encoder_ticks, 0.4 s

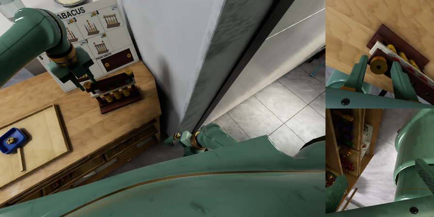R joints -15 29 -27 115 60 -69 85, 238 -107 677, 9 56 -82, -63 -61 -48, 110. L joints 73 34 -66 96 114 -125 -48, 509 177 915, 0 0 -100, 55 -84 0, 38. Torso joints 308. Camera 139 -16 1323, 44 -11 -89, -25 -97 0
1882,2376,1737,3361,2733,1259,3014,110,2881,2439,1292,3137,3343,630,1502,38,308

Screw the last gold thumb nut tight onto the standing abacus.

1882,2376,1737,3361,2733,1259,3015,110,2938,2457,1211,3139,3345,706,2068,38,308
